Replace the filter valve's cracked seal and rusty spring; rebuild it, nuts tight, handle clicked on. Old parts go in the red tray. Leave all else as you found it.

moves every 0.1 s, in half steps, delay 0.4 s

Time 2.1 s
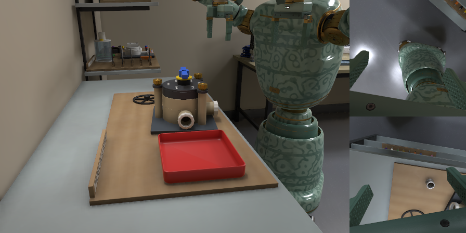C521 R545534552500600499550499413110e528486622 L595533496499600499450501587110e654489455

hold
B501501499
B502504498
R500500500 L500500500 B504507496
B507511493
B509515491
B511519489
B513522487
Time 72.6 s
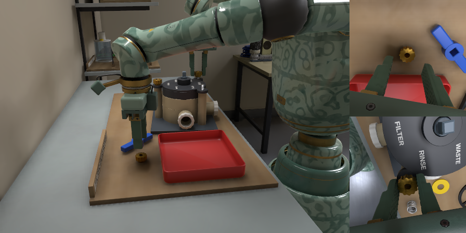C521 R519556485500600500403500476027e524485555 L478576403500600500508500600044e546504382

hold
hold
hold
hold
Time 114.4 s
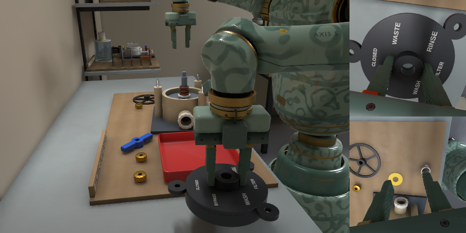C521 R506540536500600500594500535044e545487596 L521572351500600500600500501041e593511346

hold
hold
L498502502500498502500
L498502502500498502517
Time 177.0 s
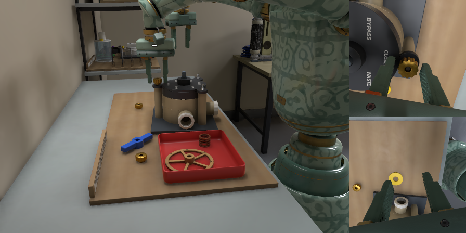C521 R506540536500600500593500536044e545488597 L486556467500600500400500505038e537487419

hold
L502498500
hold
L502498500500526502500
L502498500500568502500
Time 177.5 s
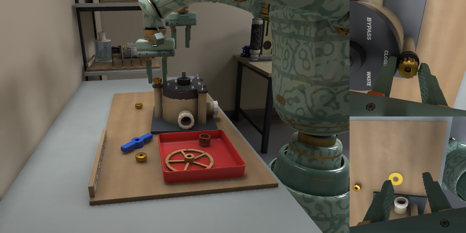C521 R506540536500600500593500536044e545488597 L486556467500600500400500504027e537487419

L502498500500598502500
L502498500502608502500e495524491
L500498500502608502500
L500498500502608502500
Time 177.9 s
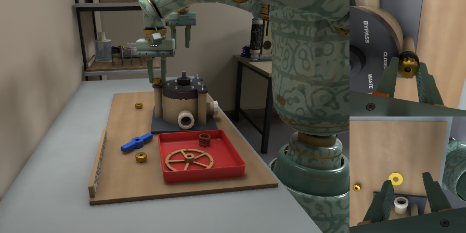C521 R506540536500600500593500536044e545488597 L486556467500600500402500519027e537488418

L500498500502608502500
L500498502505608503500
L500498502505608503500
L500498502504608501500
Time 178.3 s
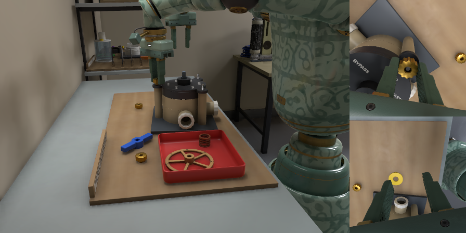C521 R506540536500600500593500536044e545488597 L486557467500600499455501589027e536495416

L500498502504608501500
L500498502504608501500e499520496
L501498504504608501500
L501498504504608501500
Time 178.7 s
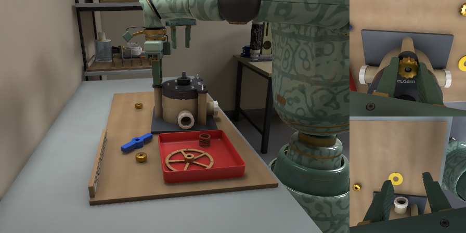C521 R506540536500600500593500536044e545488596 L486557467500600499535501594027e535501415

L501498504502610502500
L501498504502610502500
L501498504502608502500
L503498504502608502500
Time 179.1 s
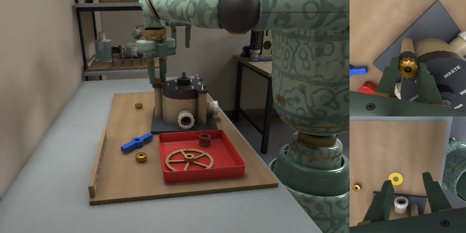C521 R506540536500600500593500536044e545488596 L486557467500600499588501548027e535504414

L503498504502608502500
L503498504504610501500
L503498504504610501500
L503498504504608501500
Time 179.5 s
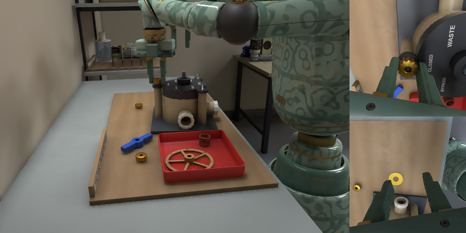C521 R506540536500600500593500536044e545488596 L486557467500600499595500468027e535510415

L503498504502608502500
L505498503505608503500
L505498503504608501500
L504498501504610501500
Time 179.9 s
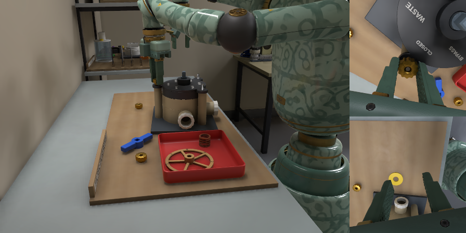C521 R506540536500600500593500536044e545488597 L485557467501600499541499409027e536515417

L504498501504610501500
L504498501502608502500
L504498501502584500500
L502498502502540500500
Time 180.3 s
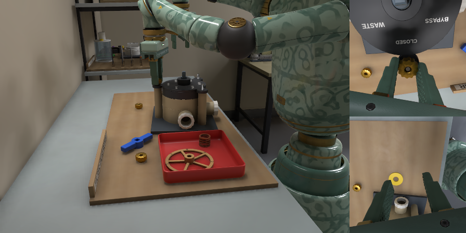C521 R506540536500600500593500536044e545488597 L485557467500600499452499412027e536520419

L502498500502510500500
hold
hold
L502498500502500500511
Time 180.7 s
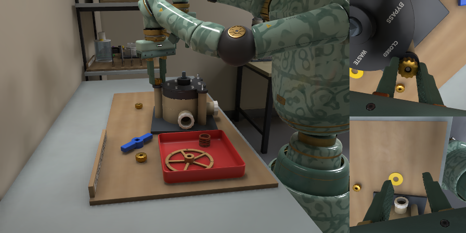C521 R506540536500600500593500536044e545488597 L486557468500600499412499453027e537523421

hold
hold
hold
L502498500500476498500
L502498500498432498500
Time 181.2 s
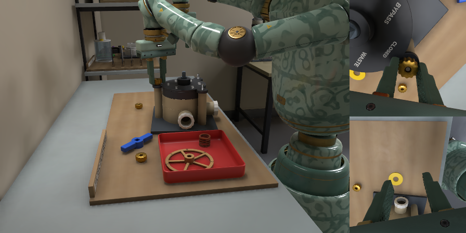C521 R506540536500600500593500536044e545488596 L486557468500600500411500454037e537524421

L502498500498402498500
L502498500500392498500
L500500500500390498500
L500498500498392498500
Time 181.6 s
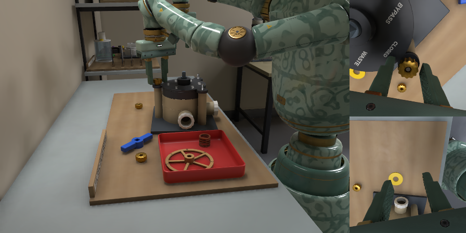C521 R506540536500600500593500536044e545488596 L486557467500600500415500448038e537523421

L502498500498392498500
L502498500500392500500e499488490
L502498500500392500500
L502500500500392498500
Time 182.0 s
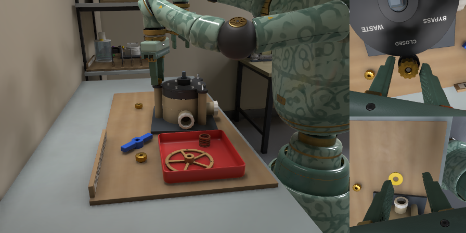C521 R506540536500600500593500536044e545488596 L486557468501600500486500401038e536517418

L500498500500392498500
L500498500498392498500
L502498500498390498500
L502498500500390498500
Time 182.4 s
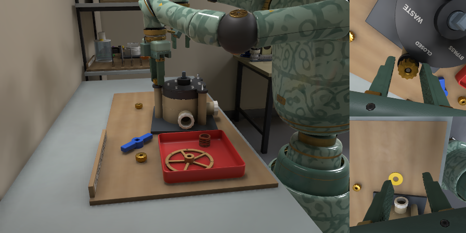C521 R506540536500600500593500536044e545488597 L486557467500600500554500416038e536515416

L502498500500392498500
L500498500500392498500
L500498502500392498500
L502498500500392498500
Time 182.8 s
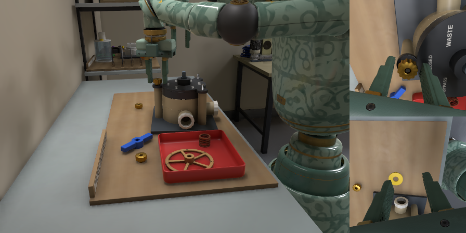C521 R506540536500600500593500536044e545488596 L486557467500600500600500494038e535508415

L502500500500392498500
L502500500500392498500
L502498500500392498500
L502498500500392498500
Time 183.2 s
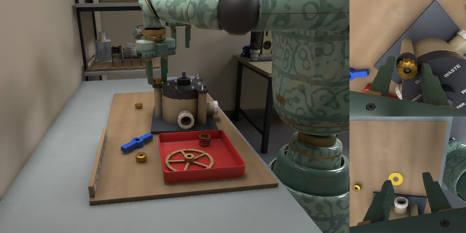C521 R506540536500600500593500536044e545488596 L486557467500600500573500569038e535503415

L500498500498392498500
L500498500498392498500
L502498500500392498500
L502498500500392500500e505468505
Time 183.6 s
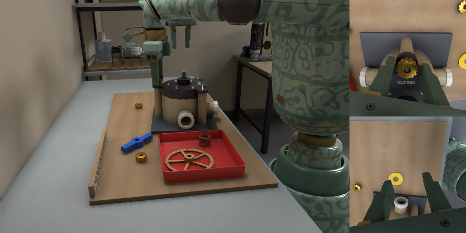C521 R506540536500600500593500536044e545488596 L486557467500600500509500600038e536499415

L502500500498392500500
L502500500498392498500
L500498500500416498500
L500498500500460500500
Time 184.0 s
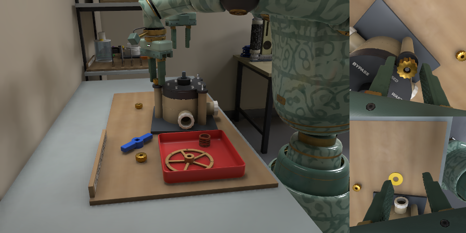C521 R506540536500600500593500536044e545488596 L486557467500600500434500575038e536493416

L502498500500490500500
hold
hold
L500498500500500500462
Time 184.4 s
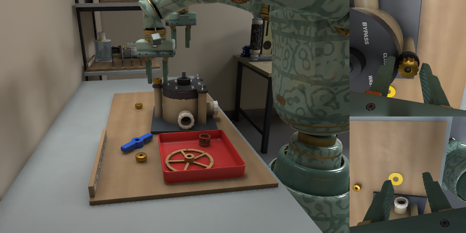C521 R506540536500600500593500536044e545488596 L486557467500600500400500509038e537488418

hold
hold
L502500500
L502500500500508500500
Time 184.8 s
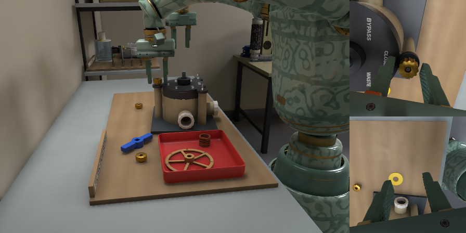C521 R506540536500600500593500536044e545488596 L486557467500600500400500505033e537487419

L502500500500546502500
L502500500502588502500
L502500500502606502500
L502500502502608502500e497522490
L500498502502608502500
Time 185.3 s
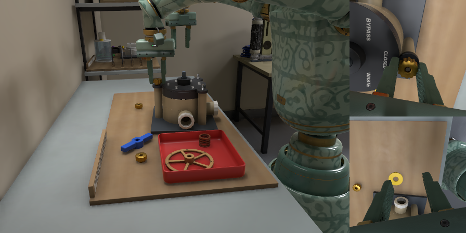C521 R506540536500600500593500536044e545488596 L486557467500600500400500507027e537488419

L500498502502608502500
L500498502504608501500
L500498502504608501500
L500498502504610501500
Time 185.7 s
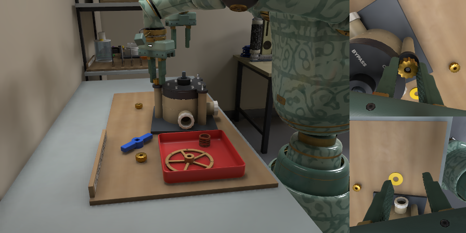C521 R506540536500600500593500536044e545488597 L486557467500600499430501571027e536493417

L500498502504610501500
L500498502504608501500
L501498504504608501500
L501498504504608501500
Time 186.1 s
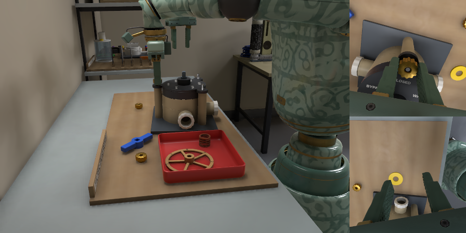C521 R506540536500600500593500536044e545488597 L486557467500600499504501600027e535498415

L501498504504608501500
L501498504504608501500e502520500
L503498504504608501500
L503498504504608501500
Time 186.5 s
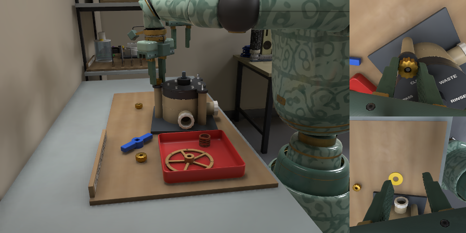C521 R506540536500600500593500536044e545488597 L486557467500600499583501556027e535506415

L503498504502610502500
L503498504502610502500
L503498504502608502500
L503498504502608502500
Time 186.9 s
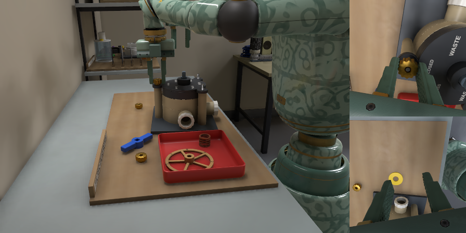C521 R506540536500600500593500536044e545487596 L486557467500600500598500478027e535510415

L503498504504610501500
L503498504504610501500
L503498504504608501500
L502498502504608501500
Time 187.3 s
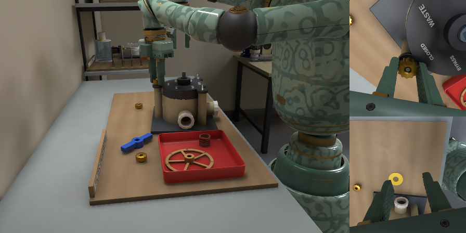C521 R506540536500600500593500536044e545487597 L486557467501600499559499419027e536514417

L502498502504608501500
L502498502504608501500
L502498502504600501500
L502498502504564499500
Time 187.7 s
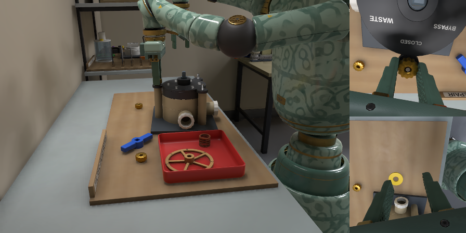C521 R506540536500600500593500536044e545487596 L486557467501600498471499404027e536520419

hold
hold
L502498502502500500500
hold
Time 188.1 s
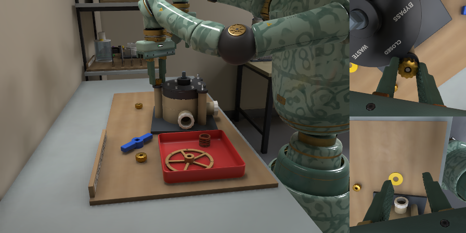C521 R506540536500600500593500536044e545487596 L486557467500600499413499450027e537523421

hold
hold
hold
L502498502502500500511
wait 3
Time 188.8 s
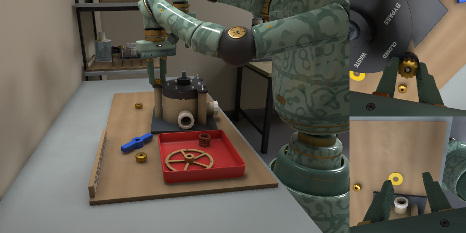C521 R506540536500600500593500536044e545487596 L486557467500600499411499454027e537523421

L500500498500476500500
L502500498500432498500
L502498500498402498500
L500498500498394498500
L500498500500392498500
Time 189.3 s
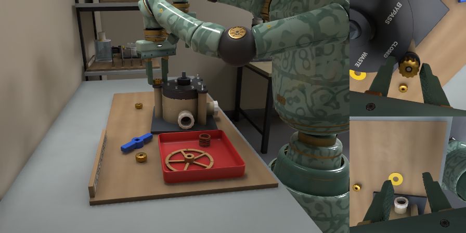C521 R506540536500600500593500536044e545487597 L486557468500600500411500454038e537524421

L502498500500392498500
L502498500500392498500
L500498498498392498500
L500498500498394498500
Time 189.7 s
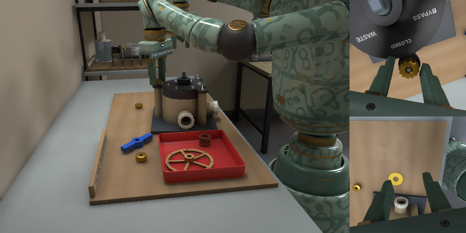C521 R506540536500600500593500536044e545487596 L486557468500600500456500410038e536520419

L502498500500394498500
L502498500500392498500
L502500500498392498500
L500498500498394498500
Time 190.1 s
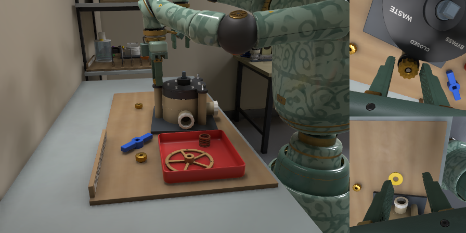C521 R506540536500600500593500536044e545487596 L486557467500600500535500406038e536515417

L500498500500394498500
L502498498500392498500
L502498500498392498500
L502500500498394498500
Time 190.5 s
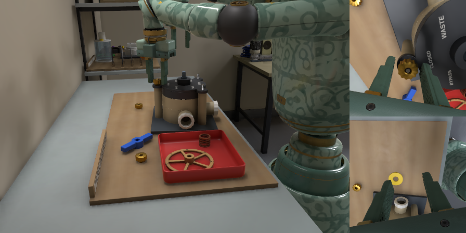C521 R506540536500600500593500536044e545487596 L486557467500600500596500471038e535509415

L500498500500394498500
L500498500500416500500
L502498500500460500500
L502498500
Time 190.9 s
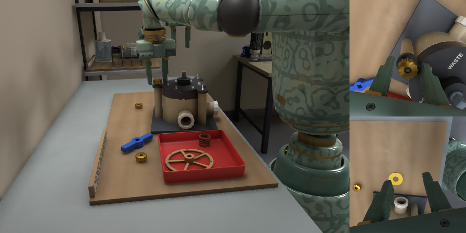C521 R506540536500600500593500536044e545487596 L486557467500600500591500541038e535505415

hold
L500500500500500500462
hold
hold
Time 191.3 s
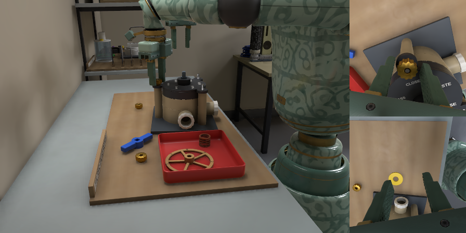C521 R506540536500600500593500536044e545487596 L486557467500600500554500584038e535501414

hold
L502498500500508500500
L502498500500542500500
L502498500500580502500
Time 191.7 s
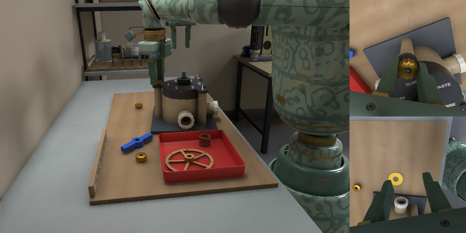C521 R506540536500600500593500536044e545487596 L485557467500600500554500584027e535501415

L502498500500596502500
L502498500502598502500
L502498500502598502500
L500498500502598502500
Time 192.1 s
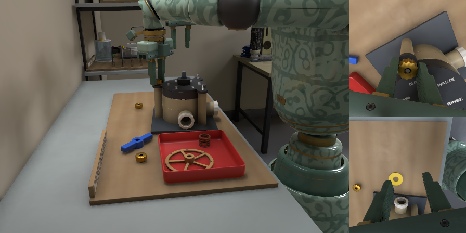C521 R506540536500600500593500536044e545487597 L485557467500600500577500564027e535503415

L500498500502598502500
L500498500503600504500
L500498500503600504500
L500500498500600502500
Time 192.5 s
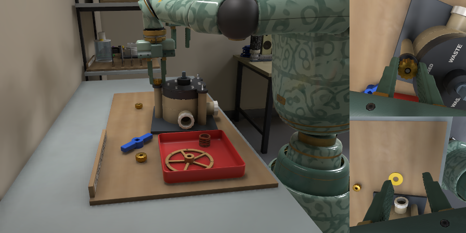C521 R506540536500600500593500536044e545487597 L486557467501600500600499504027e535507415

L500500500500602502500
L500500500501602504500
L500500502502602502500
L500500502502602502500
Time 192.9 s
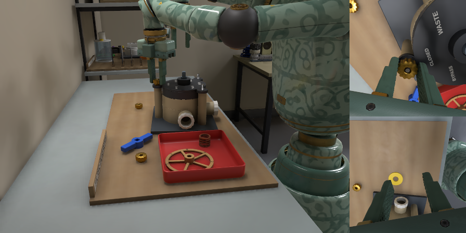C521 R506540536500600500593500536044e545487596 L486557467501600500570500429028e536513416

L502500502503602504500
L502500502503594504500
L502500502502560502500
L502500502502524500500
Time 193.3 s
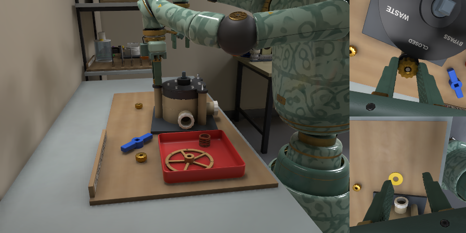C521 R506540536500600500593500536044e545487596 L486557467501600499512499401028e536516418

hold
hold
L500500502502530500500
L500500502502554500500
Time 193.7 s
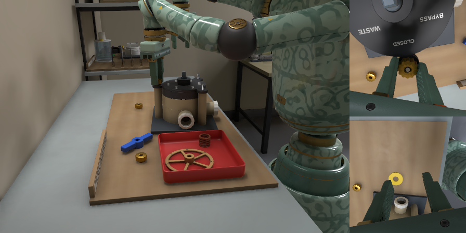C521 R506540536500600500593500536044e545487596 L486557467500600499459499409027e536520419

L502500500500542502500
L502500500
L502500500502504500500
hold
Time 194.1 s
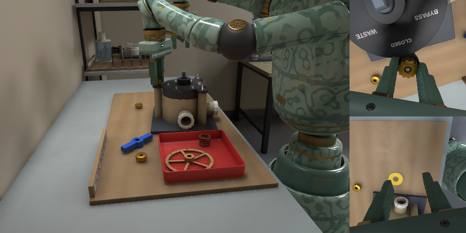C521 R506540536500600500593500536044e545487596 L486557467500600499442500418028e537520420

R500500500500498500500 L502500500502502498517
R493506493500488500500
R484514484500472500500
R469528470500448500500 L500500500
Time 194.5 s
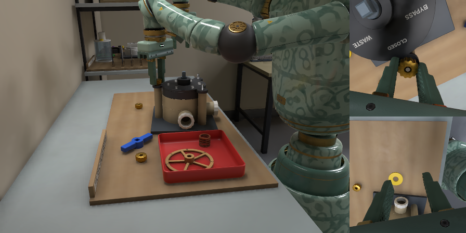C521 R506540536500600500593500536044e545487596 L486557467500600499437499423027e537521420

R456540458500426500500 L500496500
R447548451500414500500 L500482500
R444550447500408500500e455506438 L499468496500496500500
R444550447498406500500 L499458482498470500500
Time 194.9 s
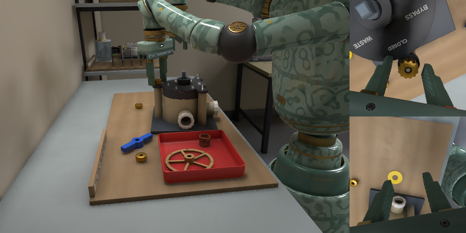C521 R503543534500600500587500550044e543488595 L486557467501600500436500423044e537521420

R444550445498406502500 L497458464498442500500
R444552445498406502500 L495472452500422500500
R442552446500406502500 L496490446500408498500
R442552446500406502500 L496500442500402498500
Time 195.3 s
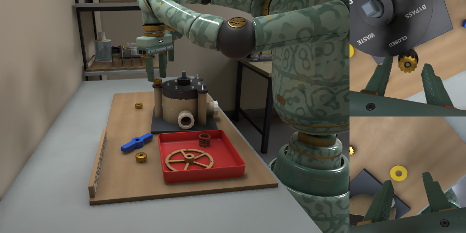C521 R491553523501600500539499592044e534489583 L485553467500600500439500421044e536519420

R442550448498406500500 L494502442500402498500
R444548449498410500500 L494504442500404498500
R451546453498418502500 L494508442498404498500
R465536465498440502500 L494512442498402498500
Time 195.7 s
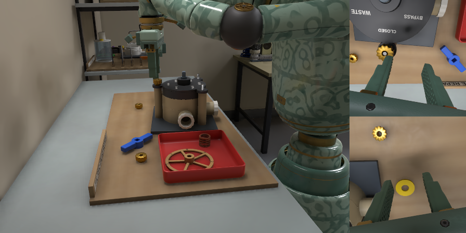C521 R479565512501600501469500595044e525494567 L484548456500600500497500400044e536512410

R479524481498464502500 L496518444500402498500
R491512493500484502500 L496524444500402500500
R498502498500496502500 L494530442498404500500
L494538442500404498500
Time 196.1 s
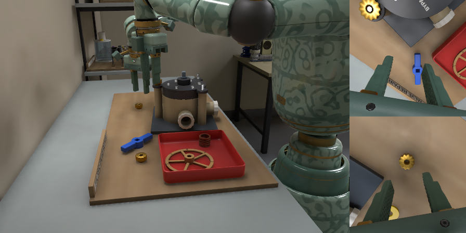C521 R467576501501600500416501555044e520504545 L482550442500600500572500431044e539507398

L494542442500402498500
L496544442500402498500
L496542442500404498500
L494542442498404498500
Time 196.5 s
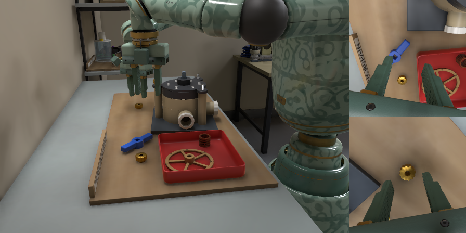C521 R466578500500600500413500549044e520505543 L481556431500600500599500488044e541507391

L494544444498402500500
L494544444500402500500
L494540446500408500500
L496530458500430500500
